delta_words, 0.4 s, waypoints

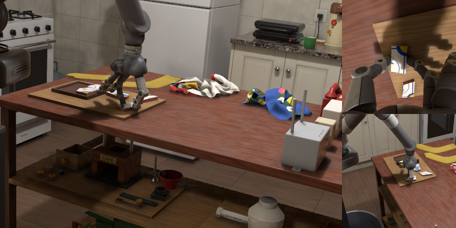R -104 523 1796, -1 100 1, -75 -1 66, 40, tips 0 -33 176, 30 124 158, 0 30 178, -30 124 158. Camera 560, 2 30 96, 100 -8 0

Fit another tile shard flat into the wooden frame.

R left 1 up 9 away 1 tipaway 0 close 18t500512497i500489509m500482495r500489509
